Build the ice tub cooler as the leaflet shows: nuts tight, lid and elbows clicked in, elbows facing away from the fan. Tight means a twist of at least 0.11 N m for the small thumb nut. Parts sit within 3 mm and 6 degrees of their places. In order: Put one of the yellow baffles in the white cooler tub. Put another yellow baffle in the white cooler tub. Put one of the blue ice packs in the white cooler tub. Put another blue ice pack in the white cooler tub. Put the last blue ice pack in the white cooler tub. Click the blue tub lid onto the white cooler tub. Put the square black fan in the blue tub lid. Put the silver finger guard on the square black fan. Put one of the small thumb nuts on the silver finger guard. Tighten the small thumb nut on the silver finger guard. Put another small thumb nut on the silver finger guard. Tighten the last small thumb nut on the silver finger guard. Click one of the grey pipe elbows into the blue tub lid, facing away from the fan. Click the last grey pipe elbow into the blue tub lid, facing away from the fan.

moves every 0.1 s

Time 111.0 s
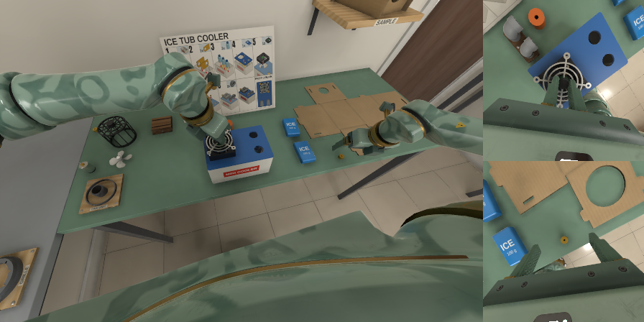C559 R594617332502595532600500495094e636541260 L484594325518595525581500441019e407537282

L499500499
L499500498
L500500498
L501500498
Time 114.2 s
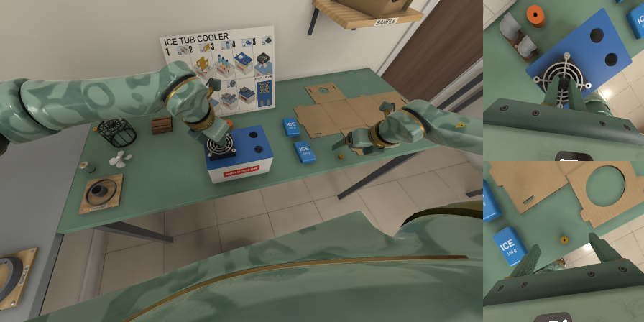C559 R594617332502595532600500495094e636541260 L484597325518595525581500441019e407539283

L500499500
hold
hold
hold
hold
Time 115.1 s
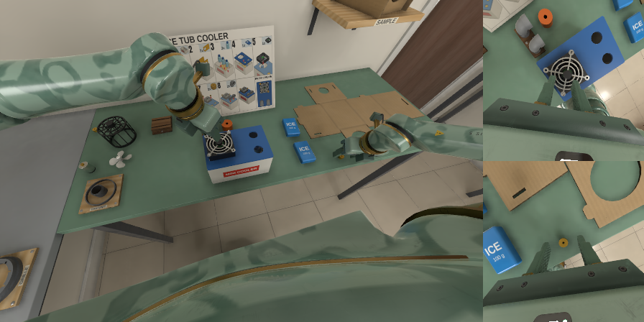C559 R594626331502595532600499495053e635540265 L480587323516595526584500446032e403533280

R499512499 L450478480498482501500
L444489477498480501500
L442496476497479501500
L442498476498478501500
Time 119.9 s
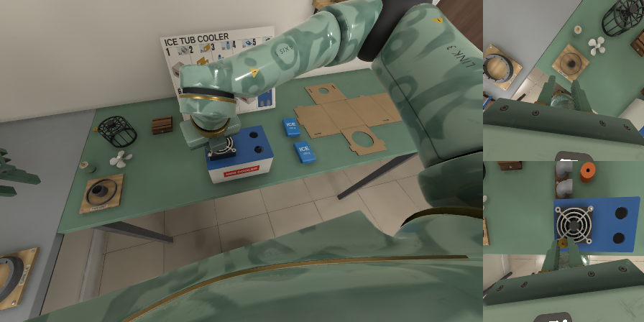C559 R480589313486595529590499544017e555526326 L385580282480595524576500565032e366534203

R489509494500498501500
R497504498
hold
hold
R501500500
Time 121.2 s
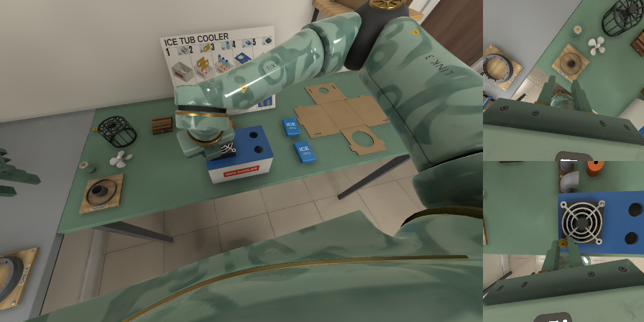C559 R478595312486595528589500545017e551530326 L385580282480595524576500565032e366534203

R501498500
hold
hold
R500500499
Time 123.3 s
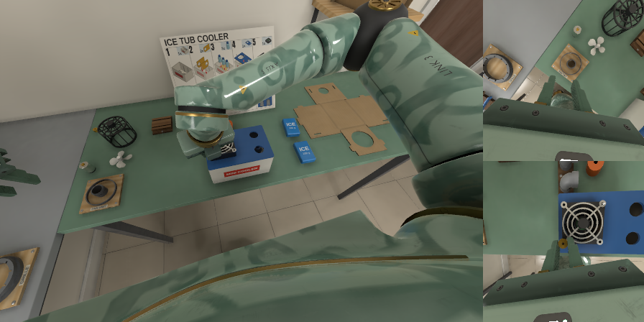C559 R478595312487595528589499545017e551530326 L385580282480595524576500565032e366534203

R501500499
hold
hold
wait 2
R500502499
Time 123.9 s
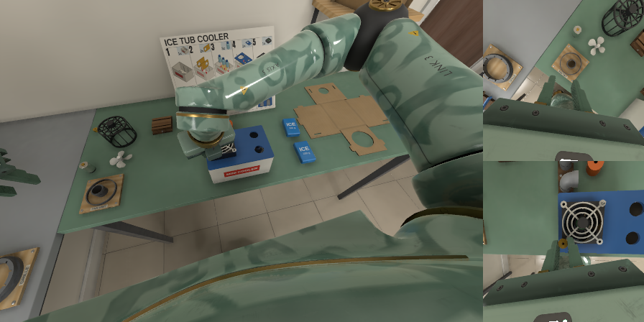C559 R478595312487595528589499545017e551530326 L385580282480595524576500565032e366534203

R500503499
R500504500
hold
R500499500
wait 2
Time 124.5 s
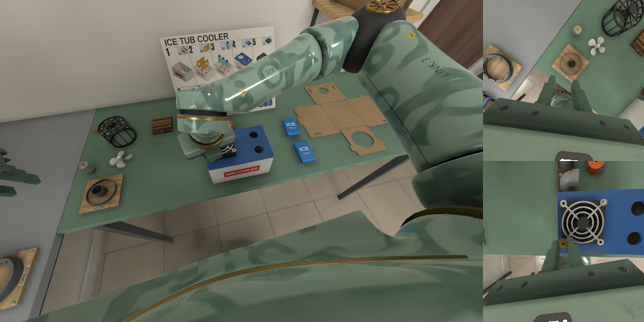C559 R478596312487595528589499545017e551531326 L385580282480595524576500565032e366534203

hold
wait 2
R500500500500500500514
hold
hold
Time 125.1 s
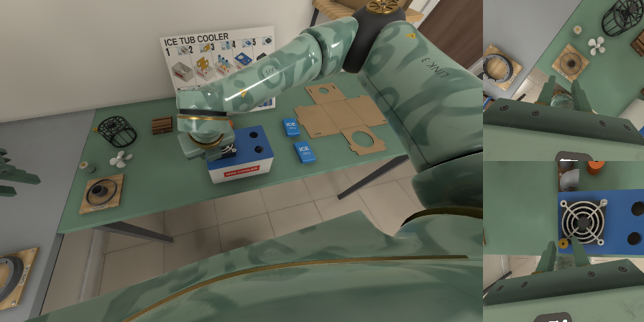C559 R478596312487595528589500545031e551531326 L385580282480595524576500565032e366534203

hold
R501499499
R500499499498500499500
R500498500494500497500
R500498501493487492500
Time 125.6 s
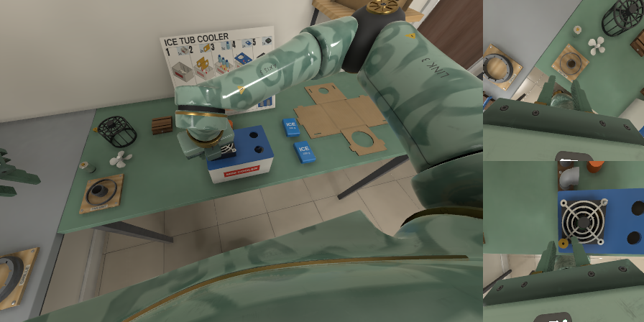C559 R478596312488596524589499545031e551531326 L385580282480595524576500565032e366534203

R500499501494466488500
R500500500495452487500
R500500499495447488500
R501500500494446490500
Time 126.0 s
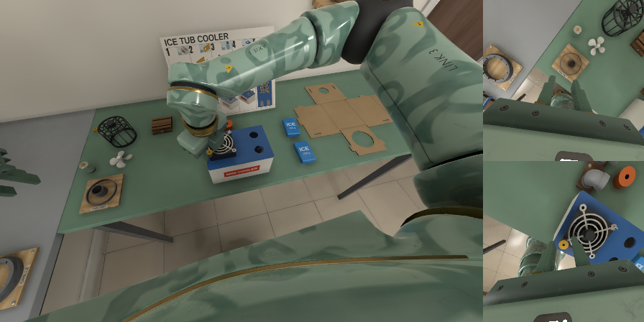C559 R478596312495599511547493588031e549526325 L385580282480595524576500565032e366534203

R501500500493446491500
R500499500495446494500
R500499500498446497500
R501499500500446498500
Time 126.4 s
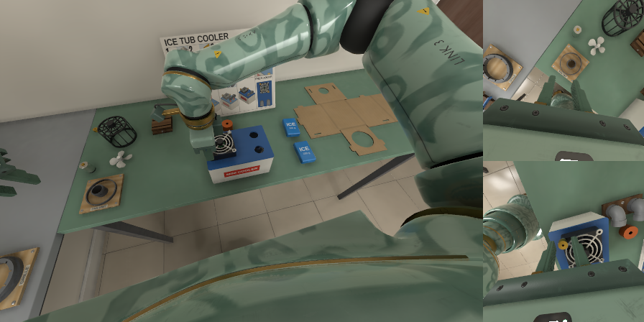C559 R478596313500600501469499595031e547522324 L385580282480595524576500565032e366534203

R501500499500446499500
R500500499500446499500
R500500499500446499500
R500499500501446499500
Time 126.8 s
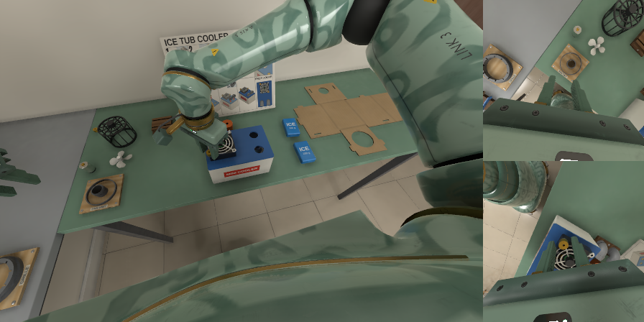C559 R478596312501600500411500545031e546519323 L385580282480595524576500565032e366534203

R500499500501446500500
R501499499500446499500
R501500500500446499500
R500500500500446499500
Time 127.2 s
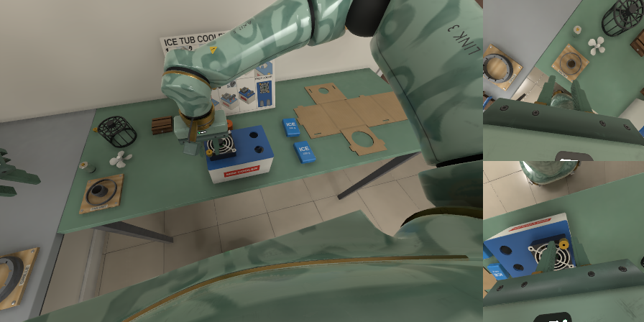C559 R478596313500600500405500468031e545516322 L385580282480595524576500565032e366534203

R500502499501446499500
R500502499501460500500
R500501500500481500500
hold
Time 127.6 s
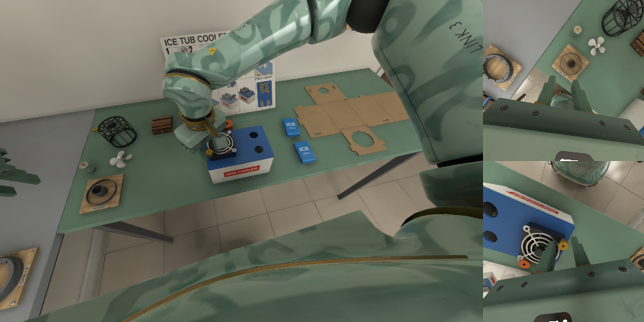C559 R478597313500600500437500422031e545515322 L385580282480595524576500565032e366534203

hold
R500499499500500500469
hold
R500499500500504500500
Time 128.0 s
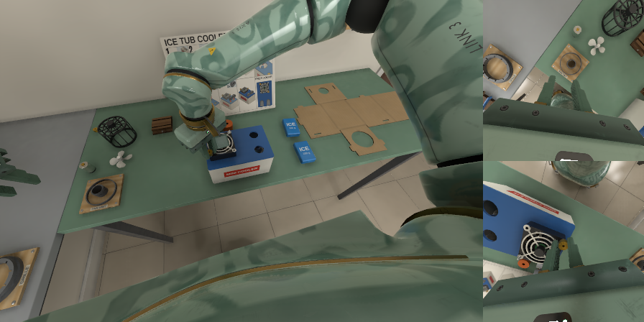C559 R478597312500600500438500422017e545515322 L385580282480595524576500565032e366534203

R500499500500524500500
R500499500500546501500e501507502
R500499500500557501500
R500500500500560501500
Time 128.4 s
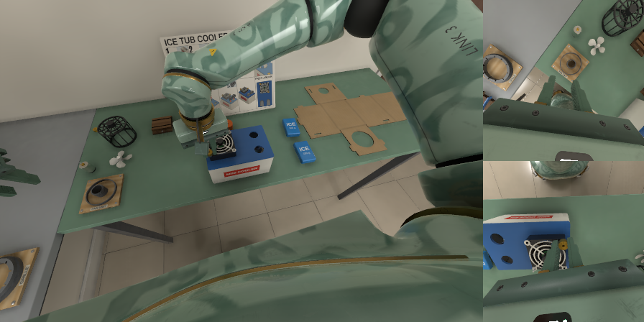C559 R477596313501600501406501467016e545517322 L385580282480595524576500565032e366534203

R500502499499560501500
R500505499499559502500
R499505499499559502500
R499505500499559501500
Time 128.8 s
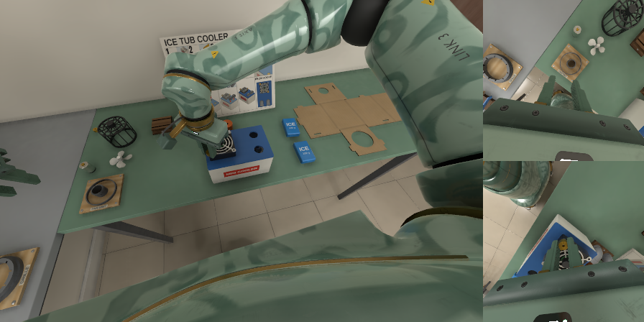C559 R477597313500600501414500551016e546520324 L385580282480595524576500565032e366534203

R499505500499560501500
R499505500500559502500
R499505500500559502500
R499505500500560501500
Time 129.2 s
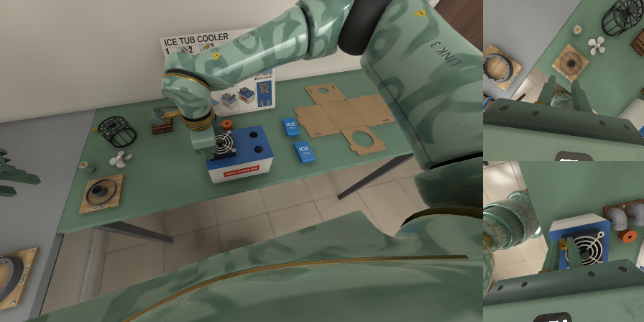C559 R477597313501600500483500599016e547523324 L385580282480595524576500565032e366534203

R499505500499559501500
R499505500499559502500
R500505501500559502500
R500505501500560501500
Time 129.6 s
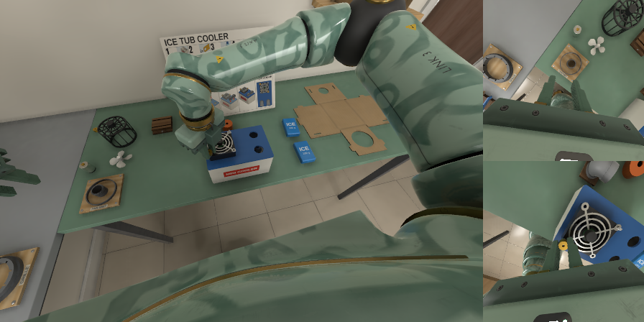C559 R477597313500600500564500576016e548528325 L385580282480595524576500565032e366534203

R500504501499560501500
R500504501499559501500
R500504501499559501500e502520501
R500504501500560501500
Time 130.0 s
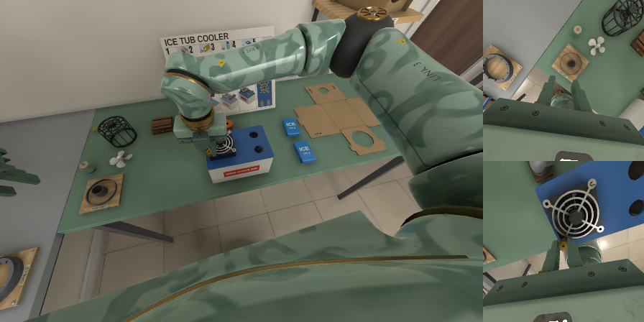C559 R477597312501600500600499500016e548534326 L385580282480595524576500565032e366534203

R500504501500559501500
R500504501499559502500
R500504501499559502500
R500504501500560502500
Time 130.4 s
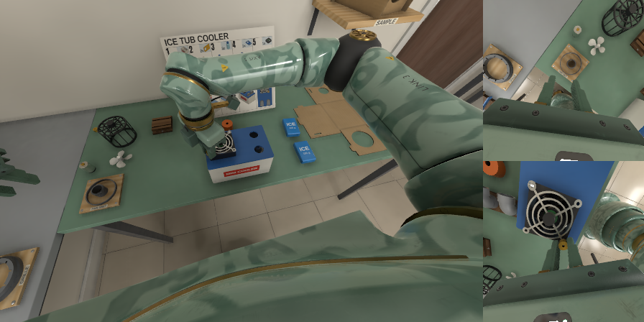C559 R477597312501600500564500424016e549541325 L385580282480595524576500565032e366534203

R500501501500560501500
R500499501500556501500
R500498500500535501500
R501498499500513501500
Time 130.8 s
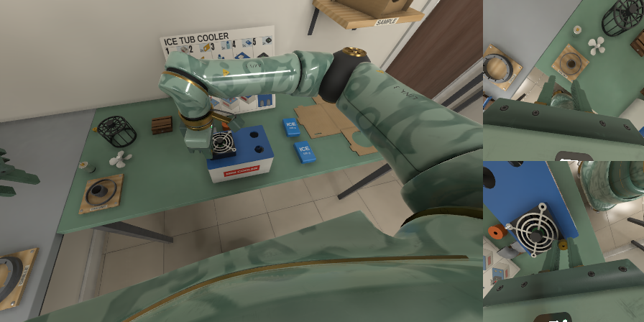C559 R477597312501600500497500400016e549546324 L385580282480595524576500565032e366534202

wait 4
R500498500
hold
hold
R500495499501475500515
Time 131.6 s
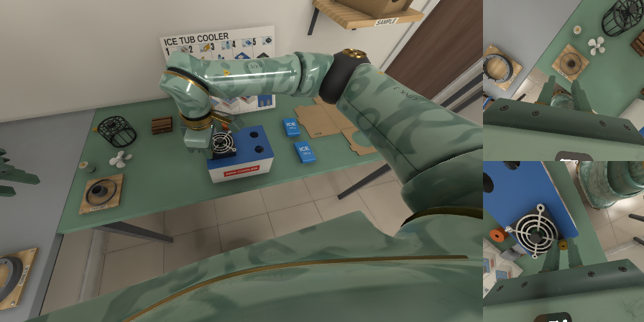C559 R477597312501600500495500400016e549546325 L385580282480595524576500565032e366534203

R500494499501450500500
R500495499501440499500
R501499499500440498500
R501500499500439498500
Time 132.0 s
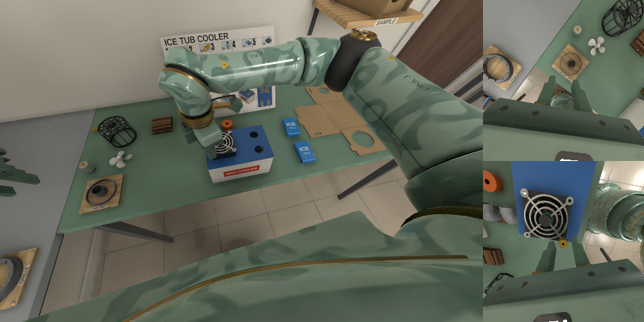C559 R477595312500600500567500426031e549539325 L385580282480595524576500565032e366534203

R500500500501439499500
R500499500501439500500
R500499499500439499500
R501499499500439499500
